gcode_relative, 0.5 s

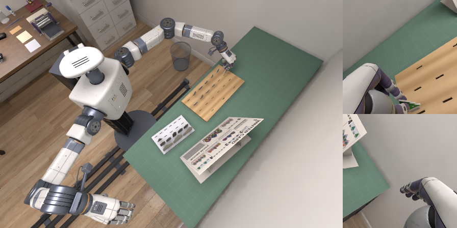R 402 -478 1164, 0 0 -100, 100 0 0, 96, tips 15 -12 123, 21 106 124, 4 106 125, -13 107 122, -28 104 102. L 677 470 889, 9 -4 -100, -93 35 -10, 0, tips 15 -38 124, 17 -52 126, 6 -44 66, -10 -40 59, -21 -39 53. Base. Camera 629 -346 1877, -19 35 -92, 94 32 -8

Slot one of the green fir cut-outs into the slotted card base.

T2 G91 G1 X-29.3 Y-63.6 Z47.3 A0.0 B-0.1 C-0.5 S0.0
T2 M100 (middle) 0.0 -1.0 -0.4
T2 M100 (ring) -0.9 -0.7 -0.6
